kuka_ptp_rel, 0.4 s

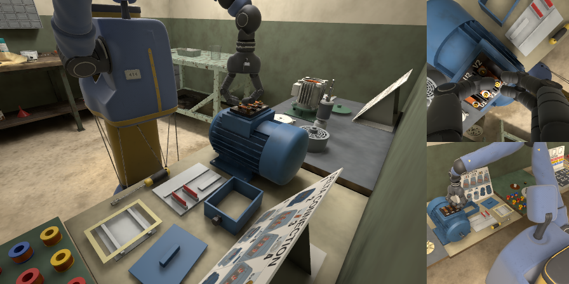R joints 142 1 -128 104 -43 43 -31, 665 132 268, -1 0 -100, -71 -71 1, 9, tips 0 -16 159, 15 15 160, -15 16 160. Torso joints 505. Camera 1155 -418 534, -65 57 -51, 65 76 2

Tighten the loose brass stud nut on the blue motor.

PTP_REL {A1 3.86, A2 -3.71, A3 -5.87, A4 -0.16, A5 9.75, A6 2.24, A7 -40.89}
GRIP(8.5)
